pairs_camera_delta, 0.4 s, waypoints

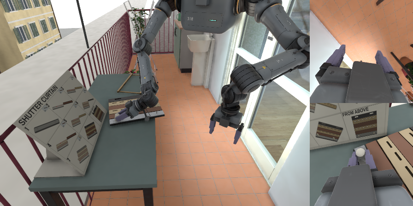R -200 76 994, -84 46 28, -2 -54 84, 26. L 294 137 768, 3 84 54, -79 -32 53, 94. Base. Camera 639, -3 -84 -54

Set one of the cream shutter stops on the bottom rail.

R: grip=+20 | L: position x=+0 y=+0 z=+0 | base forward=+0 left=+0 turn_left=+0.0
